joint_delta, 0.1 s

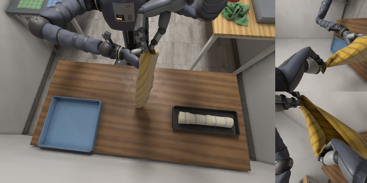R joints 106 25 -104 109 -49 -14 -118, 466 168 386, -35 94 2, 94 35 1, 0, tips 14 38 125, 20 51 126, 3 47 125, -12 47 122, -28 48 109. L joints 117 30 -58 62 113 -91 -73, 572 136 567, 64 -18 -75, 30 95 3, 0, tips 14 -39 125, 18 -51 126, 3 -53 125, -12 -47 122, -27 -49 110. Torso joints 692. Base. Camera 815 125 877, -32 -4 -95, -4 100 -3

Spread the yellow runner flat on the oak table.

R547531489504494582499501t504524490i499486494m501494497r500499500l500501500 L482527503545482564585500t504475490i501514495m501506497r500500500l500500500 B500500500
